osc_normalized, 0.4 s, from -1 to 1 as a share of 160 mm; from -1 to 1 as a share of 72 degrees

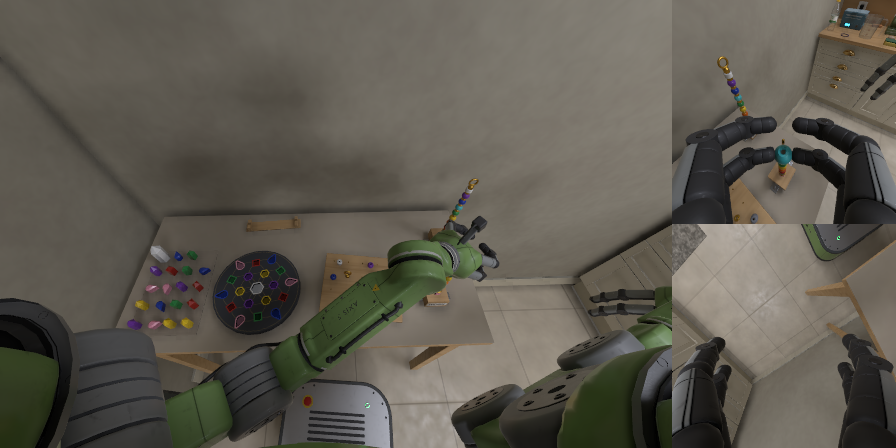R 300 -633 220, 0 0 -100, 51 86 0, 126, tips 18 -74 147, 18 74 147, -18 74 147, -18 -74 147. L 419 -277 313, 51 -68 -53, -80 -60 0, 15, tips 18 15 131, 18 -15 131, -18 -16 131, -18 16 130. Base. Camera 105 2 812, 58 4 -81, 6 -100 0

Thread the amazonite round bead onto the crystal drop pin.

[0.000, 0.000, 0.000, 0.000, 0.000, 0.000, -1.00, 0.000, 0.000, 0.000, 0.000, 0.000, 0.000, 0.000, 0.000, 0.000, 0.000, 0.000, 0.000, 0.055, -0.074, -0.001, 0.000, 0.000, 0.000, 0.77, 0.000, 0.000, 0.000, 0.000, 0.000, 0.000, 0.000, 0.007, -0.005, 0.000, 0.000, 0.000, 0.000, 0.000, 0.000]
